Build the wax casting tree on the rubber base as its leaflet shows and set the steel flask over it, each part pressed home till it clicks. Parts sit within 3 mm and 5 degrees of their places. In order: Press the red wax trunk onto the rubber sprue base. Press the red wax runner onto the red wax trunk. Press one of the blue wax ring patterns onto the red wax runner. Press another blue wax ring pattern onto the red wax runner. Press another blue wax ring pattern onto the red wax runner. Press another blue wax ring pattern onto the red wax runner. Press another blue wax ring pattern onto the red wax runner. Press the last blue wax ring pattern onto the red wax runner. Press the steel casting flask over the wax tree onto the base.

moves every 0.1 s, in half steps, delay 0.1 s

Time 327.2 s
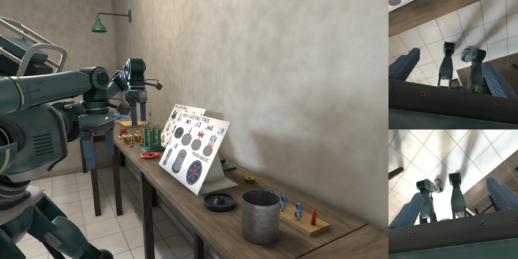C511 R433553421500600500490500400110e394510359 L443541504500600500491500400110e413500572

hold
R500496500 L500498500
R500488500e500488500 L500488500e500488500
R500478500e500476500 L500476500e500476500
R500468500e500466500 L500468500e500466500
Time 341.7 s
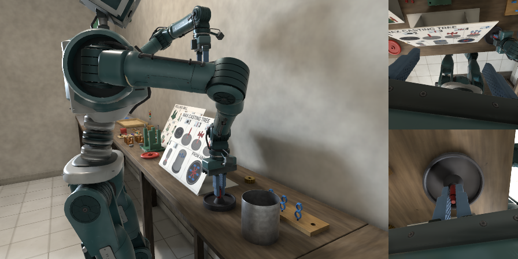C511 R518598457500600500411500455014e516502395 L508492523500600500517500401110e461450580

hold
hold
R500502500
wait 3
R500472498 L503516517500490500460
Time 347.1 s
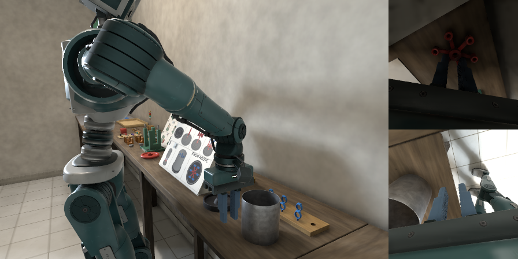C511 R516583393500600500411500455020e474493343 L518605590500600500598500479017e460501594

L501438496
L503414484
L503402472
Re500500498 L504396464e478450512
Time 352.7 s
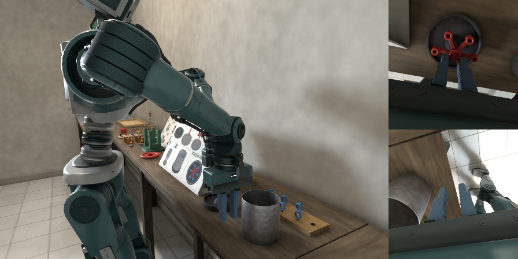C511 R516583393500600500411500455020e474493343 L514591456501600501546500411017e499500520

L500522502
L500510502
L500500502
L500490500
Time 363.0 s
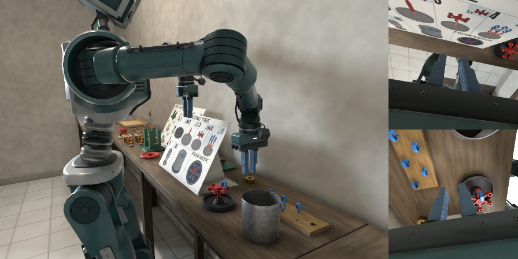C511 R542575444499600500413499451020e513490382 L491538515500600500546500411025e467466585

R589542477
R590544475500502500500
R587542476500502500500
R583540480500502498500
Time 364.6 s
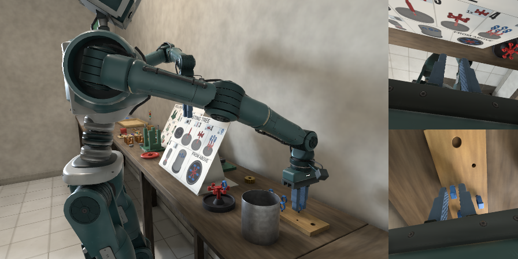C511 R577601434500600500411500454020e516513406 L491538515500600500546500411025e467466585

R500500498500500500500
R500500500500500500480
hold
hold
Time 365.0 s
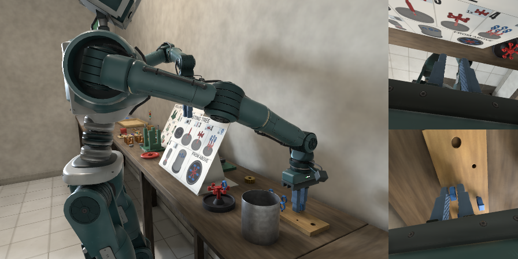C511 R577601434500600500411500455011e516514406 L491538515500600500546500411025e467466585

hold
hold
hold
R500470500
R496442501
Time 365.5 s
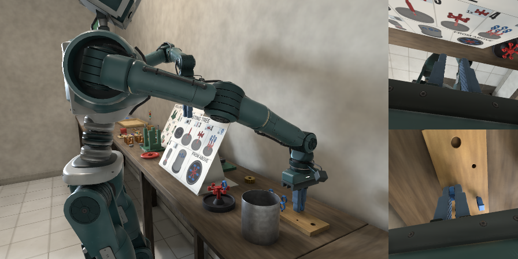C511 R577601434500600500411500455008e516514406 L491538515500600500546500411025e467466585

R476424510500498500500e505434450
R448428521
R426444530500498502500
R410464537500498502500
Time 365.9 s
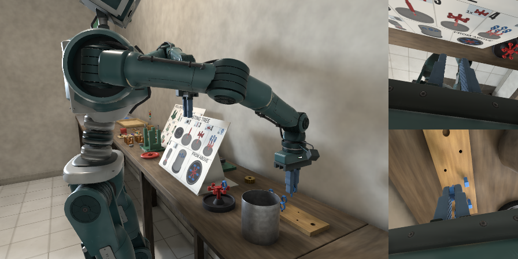C511 R572587437501600500411501454008e517501396 L491538515500600500546500411025e467465585

R406472541500498502500
R406472541500496502500
R406474541
R406474541500498500500
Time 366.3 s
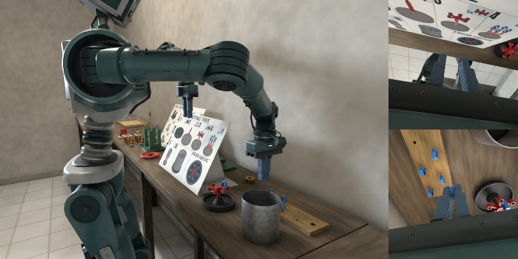C511 R550579446500600500412500452008e515494388 L491538515500600500546500411025e467465585

R406474541500498500500
R410476539500496502500e503478509
R427492532
R450508522
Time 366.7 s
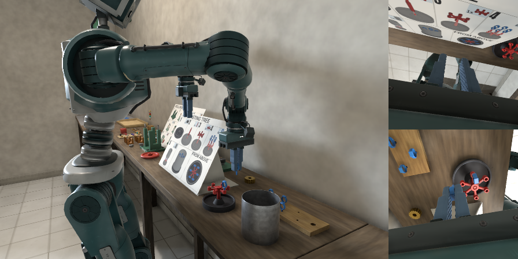C511 R530574455500600500413500450007e515489388 L491538515500600500546500411025e467465585

R472510509
R491504503
hold
hold
R502524500500498500500
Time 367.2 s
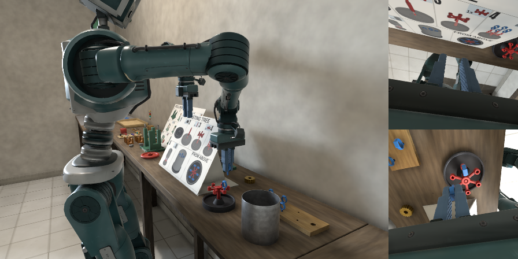C511 R525576457500600500413500450007e516489390 L491538515500600500546500411025e467465585

R502548500
R502552502
R502544500500500498500
R500536500
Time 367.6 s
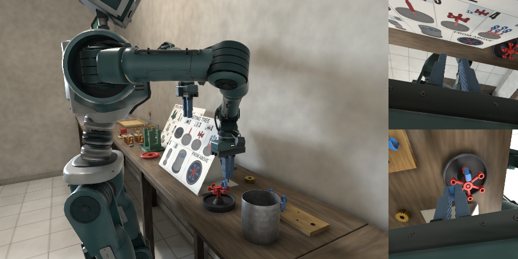C511 R525583457500600500414500449007e516494392 L491538515500600500546500411025e467465585

R500530500
R500526500
R500530500
R498530500 L502502500
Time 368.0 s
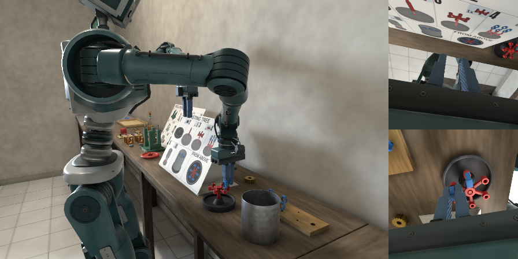C511 R526588457501600500414501449008e516497393 L491538515500600500546500411025e467465585

hold
R496520497
R496508497
R498498498
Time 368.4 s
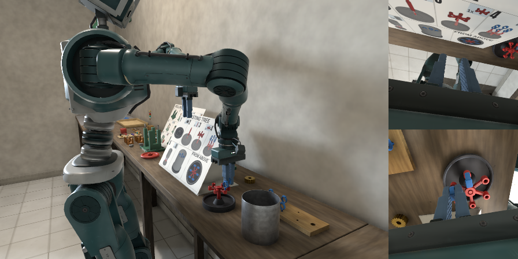C511 R526588457501600500414500449008e517497393 L491538515500600500546500411025e467465585

R498490498
R500490500
hold
hold
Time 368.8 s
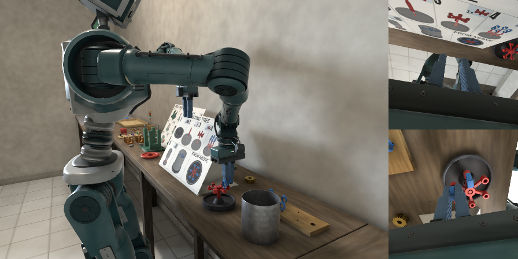C511 R525587457500600500414500449008e516496392 L491538515500600500546500411025e467465585

hold
R500502500
R500506500500500500510
R500506500500500500507
hold
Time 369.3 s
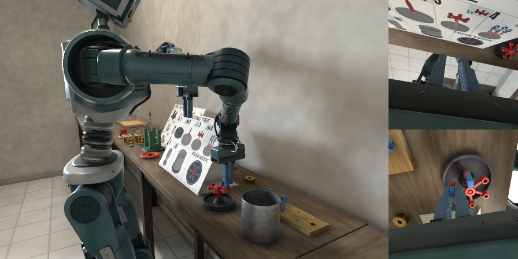C511 R525588457501600500414500449010e516497392 L491538515500600500546500411025e467465585

hold
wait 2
R498474500e500482498
R500446498e499464492
R511424494e495452483
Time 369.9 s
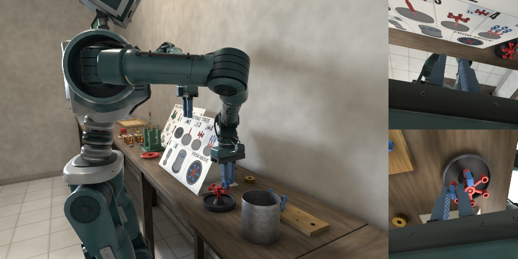C511 R525586457500600500414500449015e516495392 L491538515500600500546500411025e467465585

R522422488500500502505
R549452476500502502500
R571496464500504500500
R580528459500504500500
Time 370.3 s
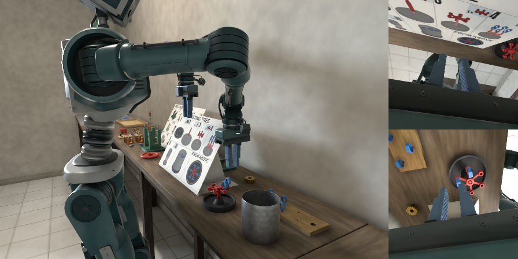C511 R531572454500600500414500450020e515487388 L491538515500600500546500411025e467465585

R578544459500504500500
R576550460
R575550462500502500500
R575548464500504498500
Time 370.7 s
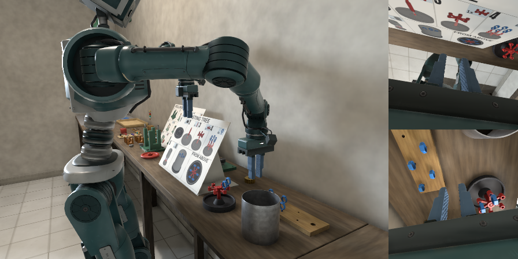C511 R548580445500600500412500452020e515493387 L491538515500600500546500411025e467465585

R573546464500504498500
R558538471
R540528480
R520514491
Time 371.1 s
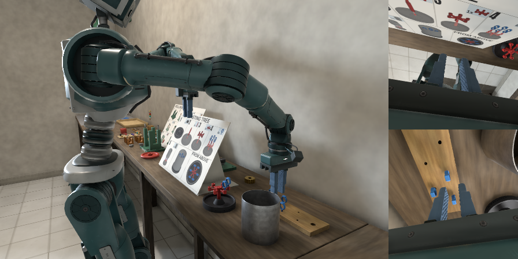C511 R563589437500600500411500454020e515500391 L491538515500600500546500411025e467465585

hold
hold
R500498500500502500500
hold
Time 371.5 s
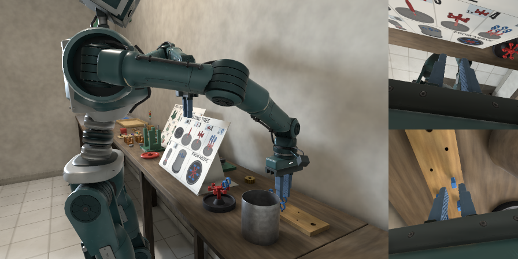C511 R565591436500600500411500454020e516502392 L491538515500600500546500411025e467465585

R500504500
R500522500
R500540500
R498546500
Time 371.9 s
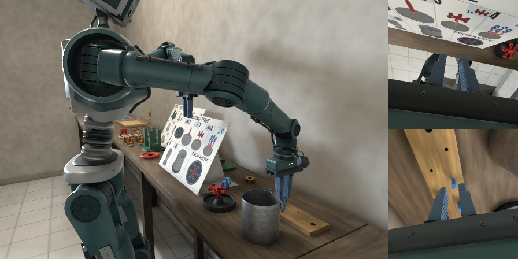C511 R565593436500600500411500455020e516503393 L491538515500600500546500411025e467465585

R498542500
R500526500
hold
hold
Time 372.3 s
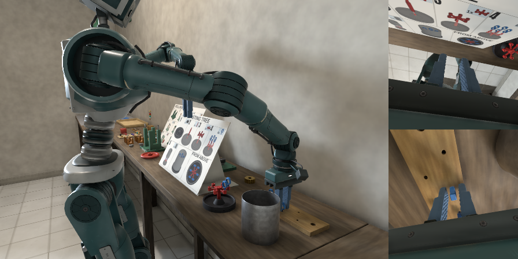C511 R565601436500600500411500455020e515508396 L491538515500600500546500411025e467465585

R500500500500500500480
hold
hold
hold
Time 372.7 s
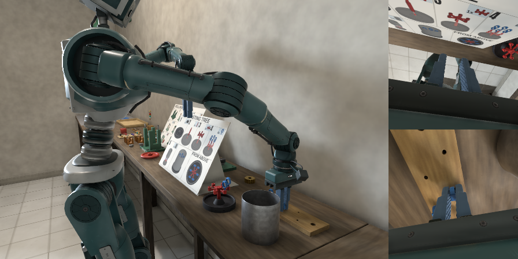C511 R565601436500600500411500455008e515508396 L491538515500600500546500411025e467465585

hold
hold
R498472500
R492444501
R468432507
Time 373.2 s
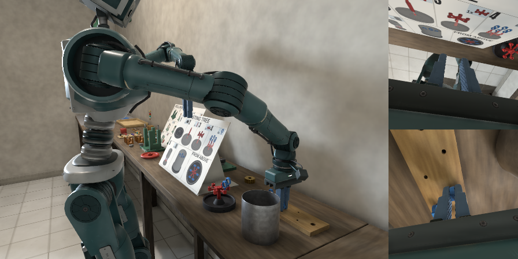C511 R565601436500600500411500455008e515507395 L491538515500600500546500411025e467465585

R436438515500498500500e495446457
R419448521500496500500e493450460
R409456521500496502500e493460470
R407462523
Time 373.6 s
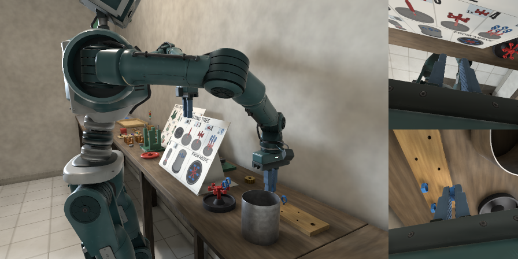C511 R553586439501600500412501453008e514496386 L491538515500600500546500411025e467465585

R407462523500498502500
R407462523498496502500
R407462523
R409464523500496500500
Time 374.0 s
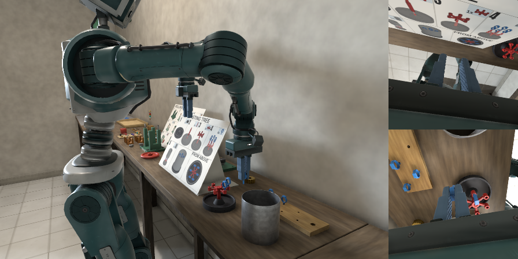C511 R533577445500600500413500451008e512490381 L491538515500600500546500411025e467465585

R413470522
R436498515500498502500
R461526512500498502500
R483524505
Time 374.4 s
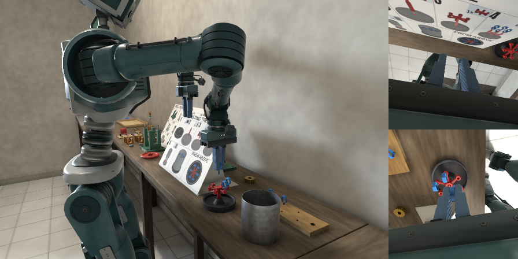C511 R516572449501600500414501450008e512487381 L491538515500600500546500411025e467465585

R496510501
hold
R500500500
R500504500
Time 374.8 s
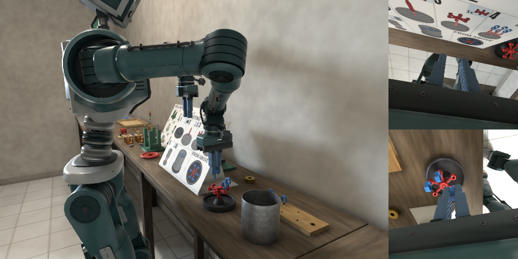C511 R513575450500600500414500449008e513489382 L491538515500600500546500411025e467465585

R502524500e504508511
R502546500
R502550500
R500546500
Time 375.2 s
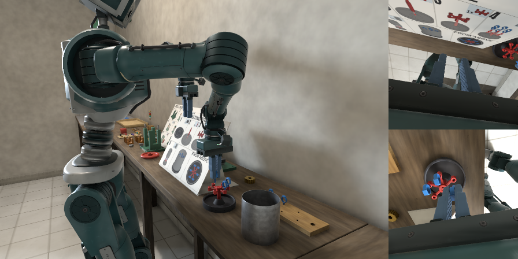C511 R514580450500600500414500449008e513491383 L491538515500600500546500411025e467465585

R500536500
R500530500
R500528500
R502532500
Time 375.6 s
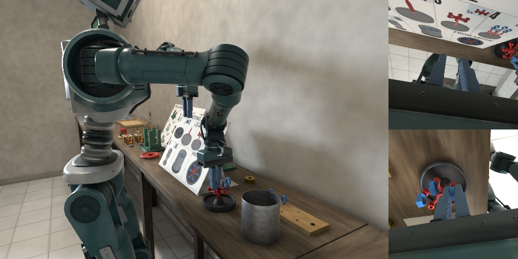C511 R514588450500600500414500449008e514496385 L491538515500600500546500411025e467465585

R502534500
R502530500
R502520502
R502510502
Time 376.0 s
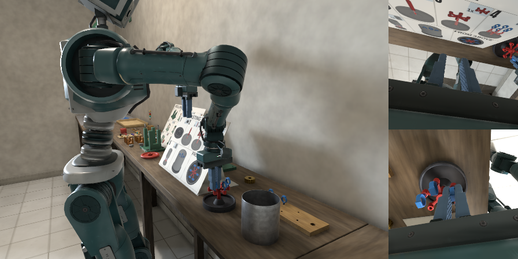C511 R513588449501600500414501449008e514496385 L491538515501600500546500411025e467465585

R502498502
R502490502
R502490500
hold
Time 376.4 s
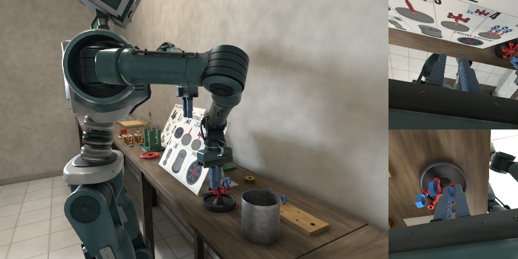C511 R514587450500600500414500449007e514496385 L491538515500600500546500411025e467465585

hold
hold
R500504502
R500508502500500500510
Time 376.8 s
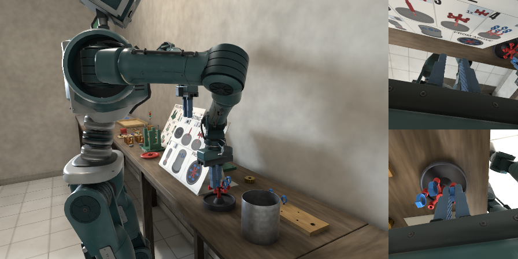C511 R514587450500600500414500449007e514496385 L491538515500600500546500411025e467465585

R500506500500498500507
hold
hold
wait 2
R500474500
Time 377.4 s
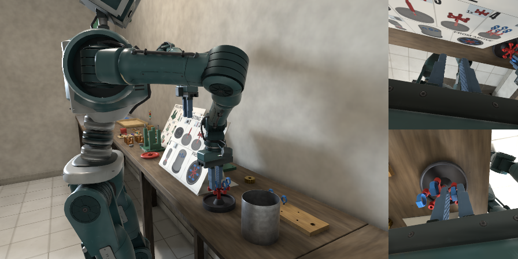C511 R514588450500600500414500448014e514496385 L491538515500600500546500411025e467465585

R502446500e498462487
R510424500e494452487
R525420498500502500505e493450485
R553448497e495472493
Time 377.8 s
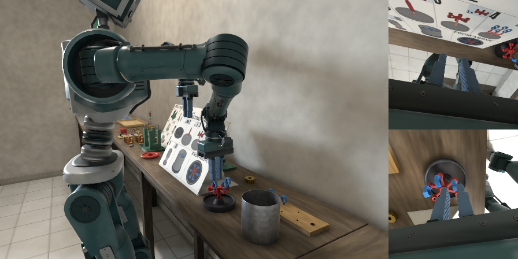C511 R515578450500600500414500448014e513490383 L491538515500600500546500411025e467465585

R582484498500504500500e501492504
R592516498500504502500
R594534498500504500500
R592544498
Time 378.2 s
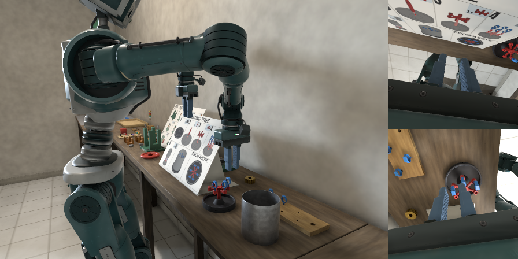C511 R530572449500600500413500451019e513487383 L491538515500600500546500411025e467465585

R592542498500502500500
R592542498500504500500
R589542499502504498500
R589542499502504498500
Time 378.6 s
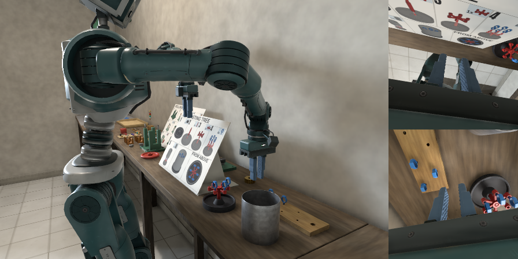C511 R550581448499600500412499453019e516494391 L491538515500600500546500411025e467465585

R585540498
R567532499
R545524500500502498500
R523512498
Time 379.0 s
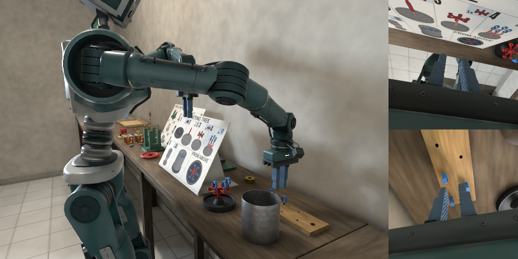C511 R568589448499600500411499454019e518503402 L491538515500600500546500411025e467465585

R508504499
R502500500
hold
R500504500
